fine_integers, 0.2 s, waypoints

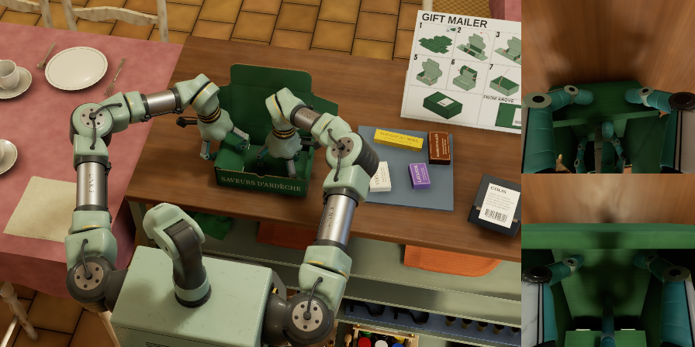R 589 -63 17, 0 0 -100, -88 47 1, 81, tips 0 -48 147, 42 24 146, -43 24 146. L 604 98 51, 13 -17 -98, 85 52 3, 52, tips 0 34 135, 27 -15 133, -32 -19 136. Base. Camera -602 -294 1555, 60 15 -79, 21 -98 -3
58898,-6308,1718,16086,-26952,-76,8132,0,-4806,14670,4238,2412,14635,-4281,2417,14631,60365,9792,5068,14398,25601,-1225,5229,0,3434,13513,2716,-1539,13288,-3160,-1901,13625,0,0,0

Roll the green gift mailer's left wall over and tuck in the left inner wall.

58799,-6210,-395,16065,-26988,43,6644,0,-4892,14678,2547,2518,14639,-3928,2521,14789,61550,9979,4077,13954,24577,549,4775,0,3207,13335,2282,-1363,13283,-3198,-1838,13791,9,-3,-5
